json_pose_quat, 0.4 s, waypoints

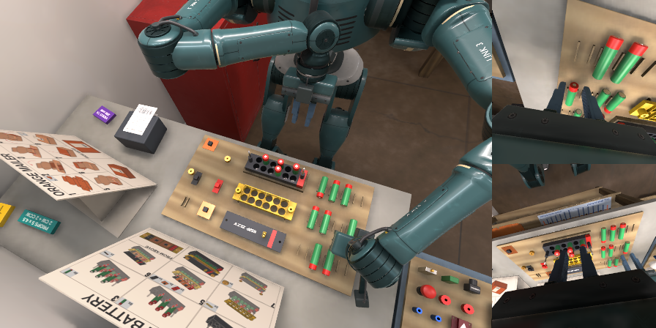R 286 33 182, 28 0 -96, 1 100 0, 23. L 515 240 44, -29 0 -96, -1 -100 0, 32. Base. Camera 663 97 701, -37 -26 -89, -38 92 -11
{"right": {"position": [0.286, 0.033, 0.182], "rotation": [0.143, 0.007, 0.990, 0.001], "gripper": 0.023}, "left": {"position": [0.515, 0.240, 0.044], "rotation": [0.001, -0.989, 0.006, 0.147], "gripper": 0.032}, "base": [0.000, 0.000, 0.000]}

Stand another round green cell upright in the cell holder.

{"left": {"position": [0.510, 0.239, 0.026], "rotation": [0.001, -0.989, 0.006, 0.146]}}
